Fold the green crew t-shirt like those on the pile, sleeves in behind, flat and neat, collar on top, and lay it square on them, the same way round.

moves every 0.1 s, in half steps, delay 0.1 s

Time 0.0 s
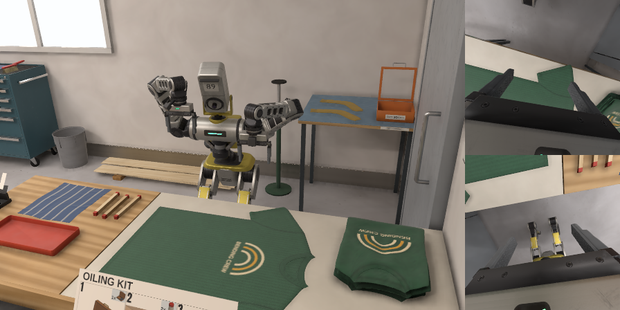C524 R437662678500600500403500525110e403625739 L516685642500600500597500475110e561646696

hold
B500500503
B500500512
B500500525
L502500501 B500500538
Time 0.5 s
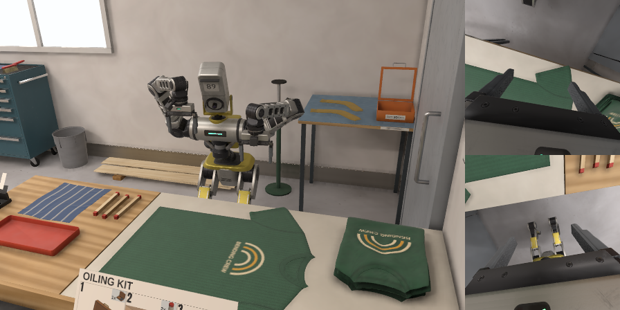C524 R439662677500600500403500523110e404625738 L519685643500600500597500477110e562646697

R503500499 B500500549
L502500501 B500500558
L502500501 B500500566
L502500501 B500500572
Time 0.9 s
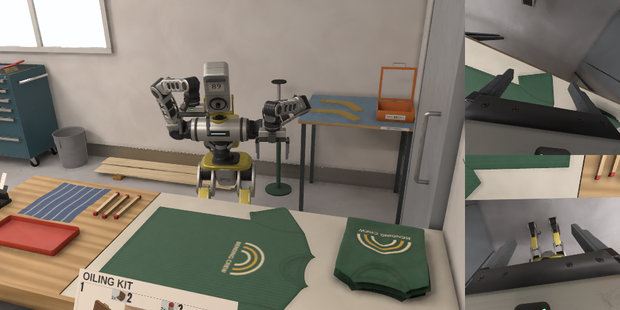C524 R454662672500600500400500508110e409625729 L538685651500600500600500493110e572646710

R502500501 B500500576
B500500578
B500500577
B500500574
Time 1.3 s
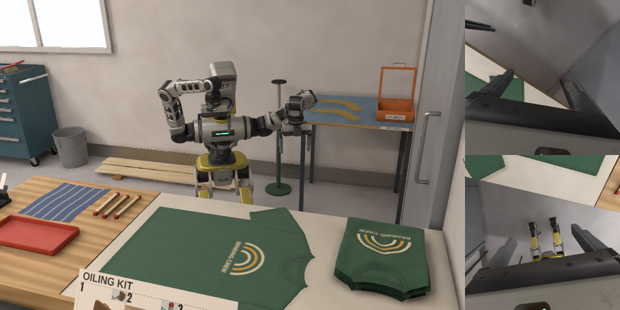C524 R477662670500600500401500485110e420625715 L564685669500600500599500515110e583646733

B500500569
B500500562
B500500554
R498500499 B500500544
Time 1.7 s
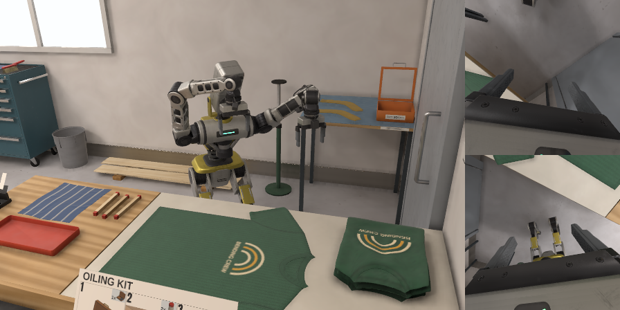C524 R497662673500600500406500465110e433625705 L582685688500600500594500535110e589646756

B500500532
L498500499 B500500519
R498500499 B501500508
R496500499 L499500497 B507500501
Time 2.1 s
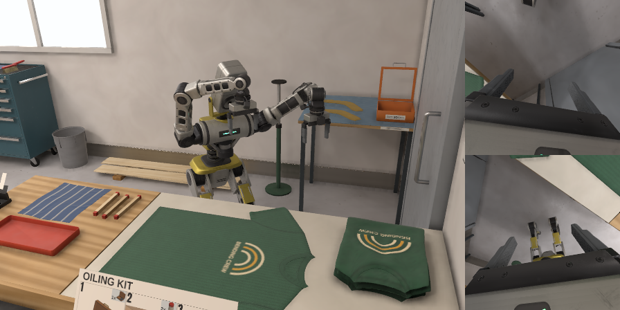C524 R505662675500600500409500458110e440625701 L589685698500600500590500543110e589646768

B518500499
B530500500
R503502497 B541500500
B551500500
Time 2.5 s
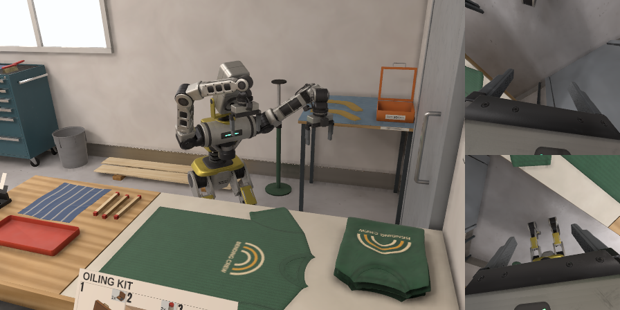C524 R509662667500600500409500458110e443625695 L593685689500600500591500543110e592646762

B558500500
B563500500
B565500500
B566500500
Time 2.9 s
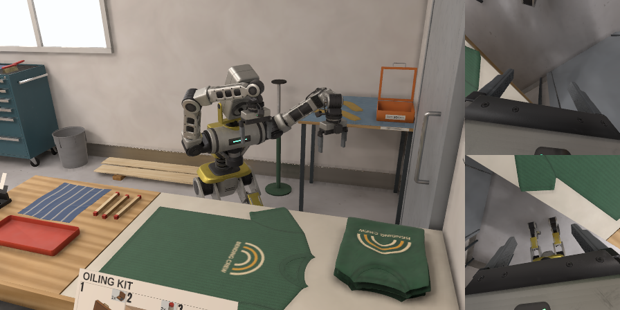C524 R520662644500600500409500458110e453625673 L603685666500600500591500542110e602646740

B563500500
B559500500
B552500500
B544500500
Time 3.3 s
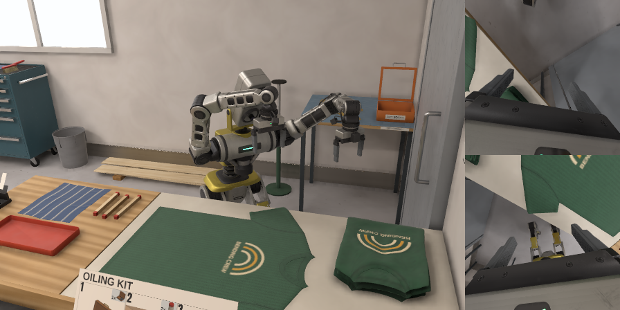C524 R531662619500600500409500458110e465625648 L615685642500600500591500542110e614646715

B533500499
B522500499
B510500500
B502500496
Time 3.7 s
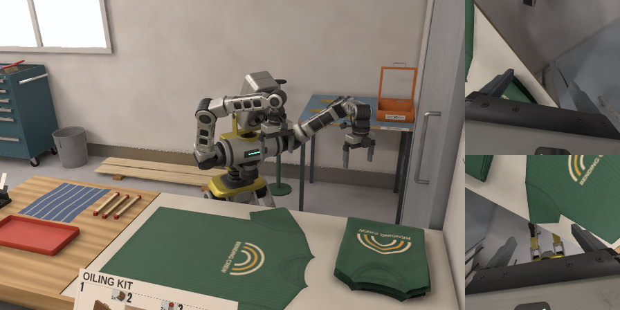C524 R536663607500600500409500458110e471625634 L620685630500600500591500542110e620646701

B499500486
B500500473
L499500497 B500500462
R498500499 L499500497 B501500451
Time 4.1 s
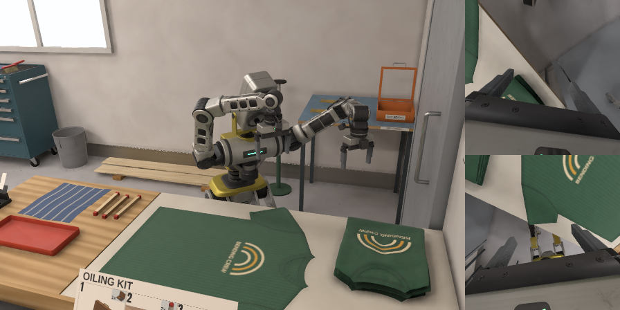C524 R531662606500600500407500463110e468625635 L616685624500600500593500537110e620646696

B501500442
R498500499 L499500497 B501500434
B500500429
R498500499 L498500499 B500500424
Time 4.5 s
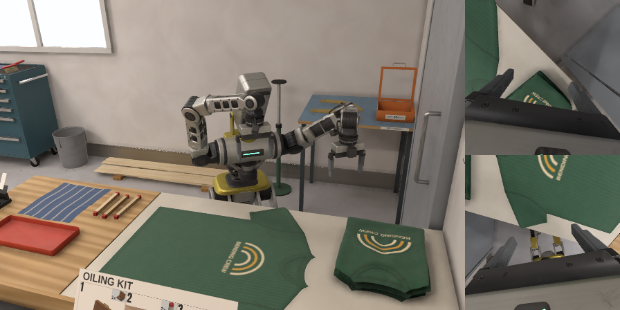C524 R513662603500600500402500480110e457625643 L600685605500600500598500520110e617646677

B500500422
B500500421
B500500423
B500500426
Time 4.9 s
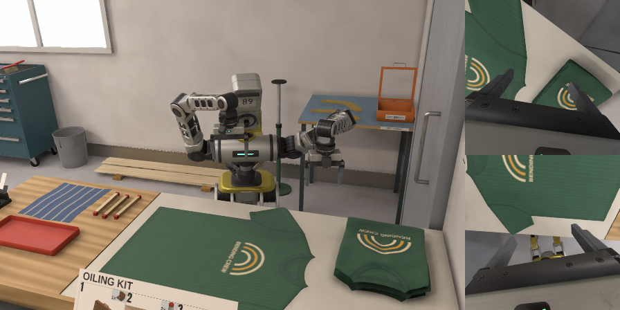C524 R489662605500600500400500503110e444625656 L574685587500600500600500497110e608646652

B500500432
B500500439
B500500447
L502500501 B500500457
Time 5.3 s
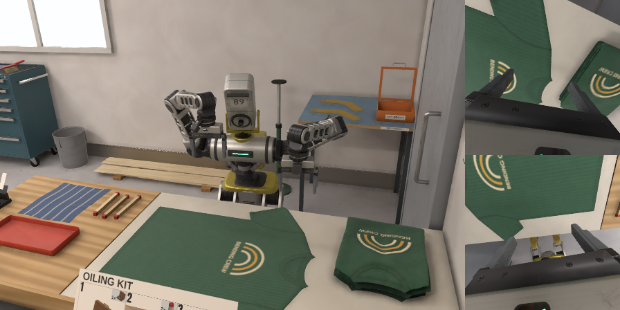C524 R470662610500600500403500523110e436625669 L549685576500600500597500477110e595646632

R502500501 B500500468
B500500480
R503500499 L502500501
R503500499 L504500501
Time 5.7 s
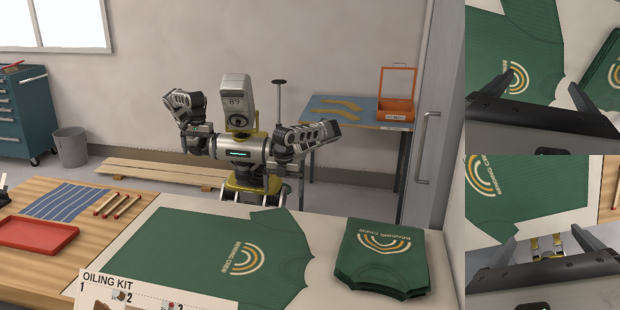C524 R462662614500600500405500531110e433625677 L539685573500600500595500469110e587646624

hold
L500500500
hold
hold
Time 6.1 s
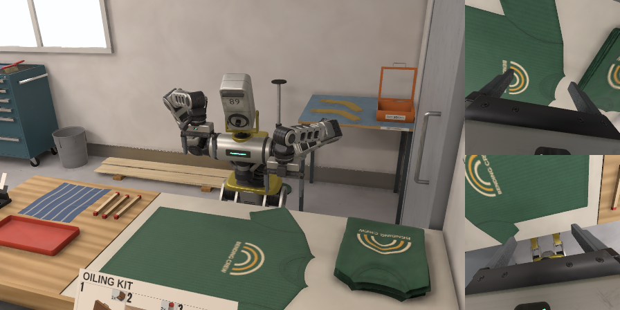C524 R463662613500600500405500531110e433625677 L539685573500600500595500469110e588646624

hold
R496504501500502500500 L502500501500498500500
R489506501500506500497e484506499 L504502499500494500497
R481510500500510500500e472510497 L505504497500490500500
R475516500500512500496e467512498 L508506496500486500496
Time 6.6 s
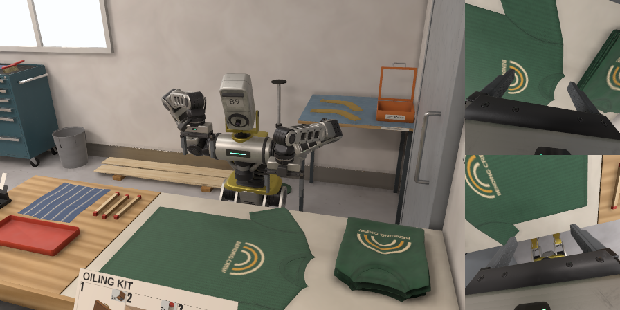C524 R461663614500600500406500534107e431625677 L540685573500600500596500472107e588646624

R468520500500516500500 L509508497500484500500
R461524502500520500496 L511508497500480500495
R455526502500524500500 L511510497500476500500
R451530503500528500494e456516507 L514514496500472500495
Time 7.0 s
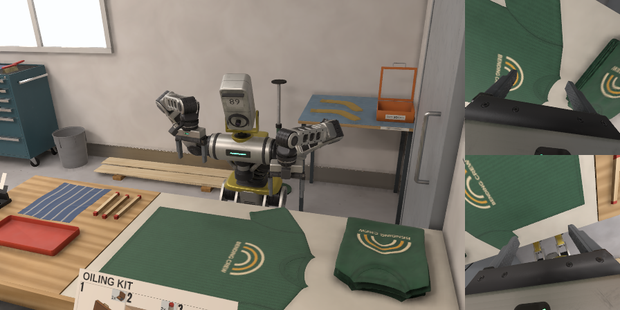C524 R454668614500600500411500546099e425627677 L542687572500600500599500485098e589647624

R448536500500530500500 L516518495500470500500
R446540499500532500495 L514518494500468500494
R447540502500532500500e457522509 L516520495500468500500
R449540502500532500494e452530506 L516522495500468500495
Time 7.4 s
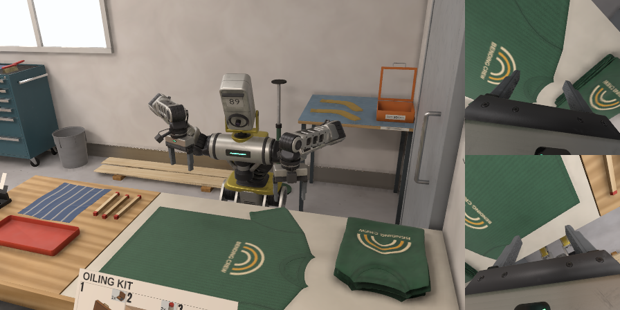C524 R443676614500600500424500565088e416631680 L545690571500600500600500508087e591648625

R451540503500532500500e458526507 L514524496500468500500
R453540502500532500495e464522507 L514524496500466500494e516516497
R455542502500534500500e465524505 L514526496500466500500e516520495
R458544501502534501494e463532503 L514528494500468500495e514520496
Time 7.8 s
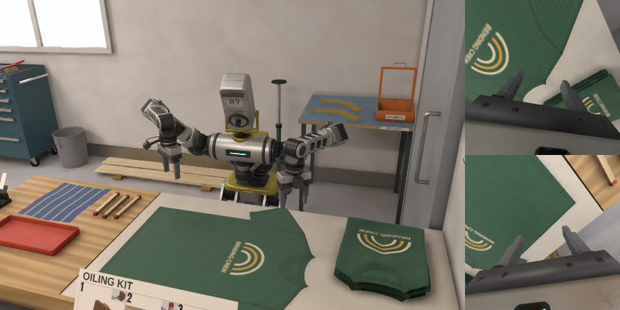C524 R432684614500600500441500581077e407636681 L548695570500600500595500532076e594650625

R460542502500532500500e467530504 L512526495500468500500e513518498
R462542500500532500495e470526507 L511526497500468500494e513520498
R464544501500532500500e475522507 L511530497500468500500e513518498
R466544502499532502494e475526505 L512532495500468500495e513520498
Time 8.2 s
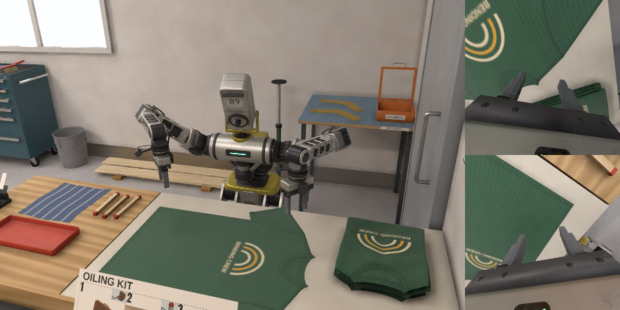C524 R423694615500600500463500593066e399642682 L551701569500600500584500554065e597654624

R468544500499532502500e473532504 L511530497500466500500e511518497
R470544501500532500495e472534502 L511530497500466500495e511520497
R472544502500532500500e478528503 L509530497500468500500e511518497
R475546500500532500495e480526502 L509532497500468500495e511520497
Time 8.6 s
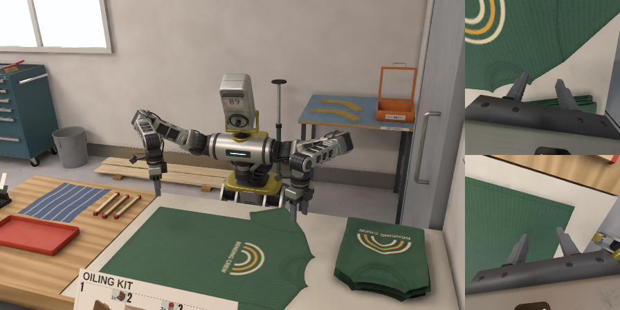C524 R417703615500600500486500599055e394649683 L553708569500600500568500573055e599658624

R479546500500530500500e483524501 L509534497500470500500e511520497
R479546500500528500500e483528501 L507534498500474500500e511522497
R481546500500524500500e483532501 L507536498500476500500e511526497
R483546501500520500500 L507538498500480500500
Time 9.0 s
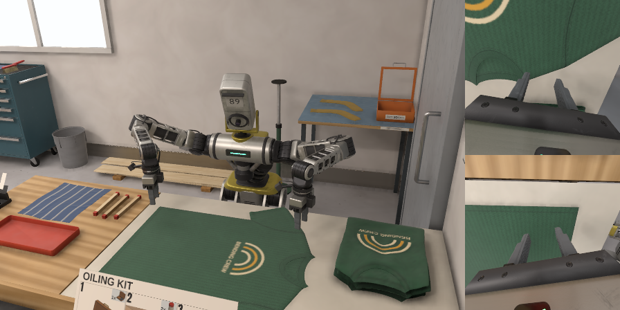C524 R412713615500600500508500600050e390654683 L555715568500600500551500586050e602663623

R485546501500518500500 L507538498500482500500
R487542500500516500500 L507536498500484500500
R491538501500514500500e490522499 L504536499500484500500
R494532500500512500500e488528498 L504532499500486500500
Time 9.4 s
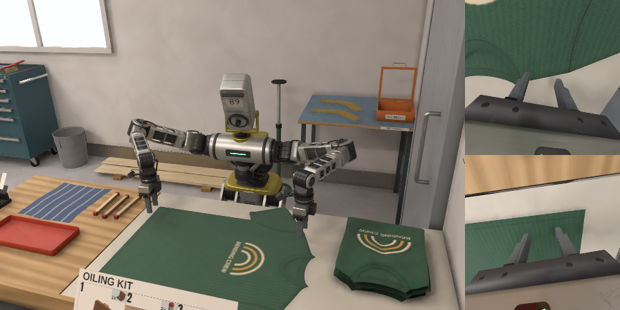C524 R409723615500600500521500598050e387659683 L556723567500600500539500592050e603667622

R494526500500512500500 L503526499500490500500e507520498
R494522500500510500500 L503520499500492500500e507520498
R498516499500506500500 L502514501500494500500e504512499
R498512499 L500508500500496500500
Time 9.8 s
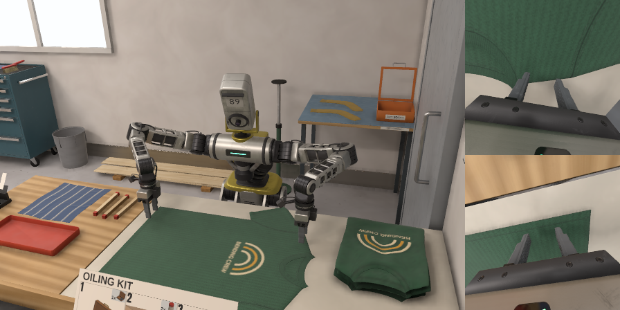C524 R408728615500600501529499596050e386663683 L557729567500600500531500595050e604670622

R500506500500502500500 L500504500
hold
hold
R500504500 L498504499
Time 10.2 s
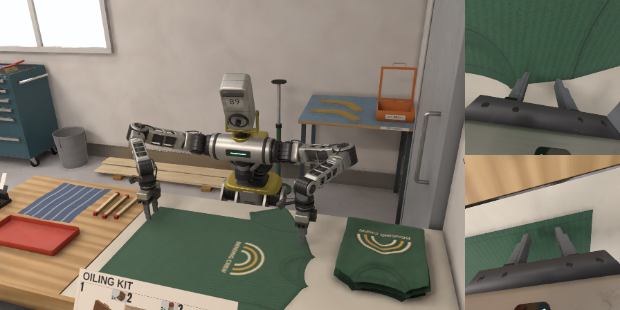C524 R408729615500600500530499595050e385664683 L557729567500600500530500595050e604671622

R501508498 L496510501
R503514499 L495514503498500499500
R505516497497500501500 L493516502
R505514497 L493514502
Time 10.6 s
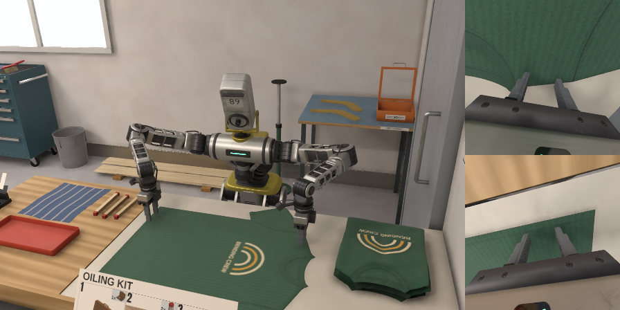C524 R408732615500600500530500595050e385664682 L556732568500600500530500595050e604671621

R503510499 L495512503
R500506500 L497506501
hold
hold
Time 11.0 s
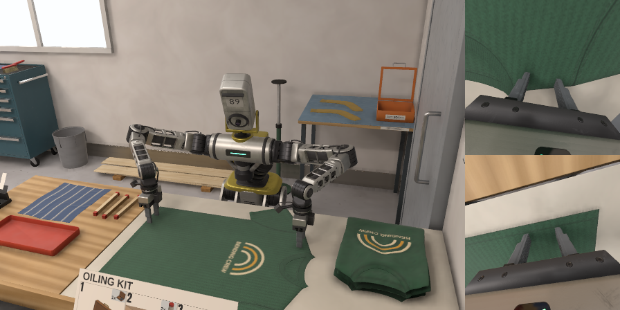C524 R409733614500600499530501595050e385665682 L555734568500600500530500595050e604672621

hold
R500502500 L500502500
R500504500 L500504500
R500506500 L500506500
R500506500 L500508500
R500506500 L500508500
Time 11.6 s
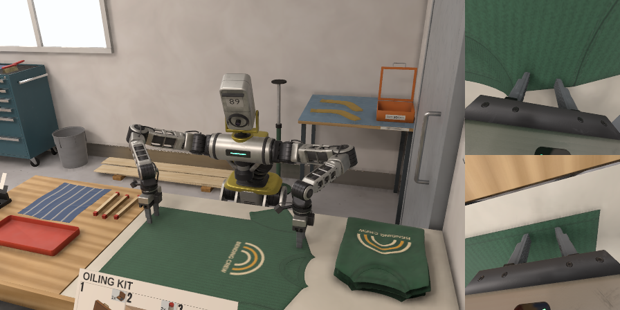C524 R409734614500600499530501595050e385665682 L555734568500600499530500595050e604672621

R500506500 L500508500
R500508500 L500508500
R500510500
R500510500 L500508500
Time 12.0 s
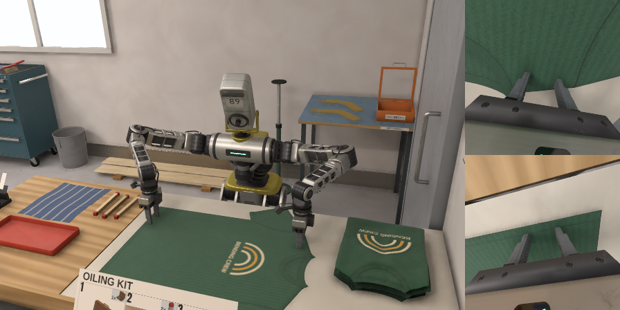C524 R409735614500600499530501595050e385666681 L555735568500600499530501595050e604672621

hold
hold
R500508500
hold
hold
R500508500500500500495 L500508500500500500495
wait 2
